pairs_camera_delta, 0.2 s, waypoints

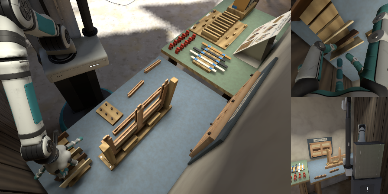R -351 293 749, -4 52 85, 74 59 -33, 37, tips 0 -26 147, 112 -37 130, 16 21 147, -15 22 146, -111 -36 131. Base. Camera 934, 5 -53 -85

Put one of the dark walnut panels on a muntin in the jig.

position x=+0 y=+2 z=+3 grip=-1 thumb thumb_x=+0 thumb_y=+2 thumb_z=+0 index index_x=+1 index_y=+0 index_z=-1 middle middle_x=-1 middle_y=-2 middle_z=+0 ring ring_x=+1 ring_y=-1 ring_z=+0 little little_x=-2 little_y=-1 little_z=-2 | base forward=+0 left=+0 turn_left=+0.0
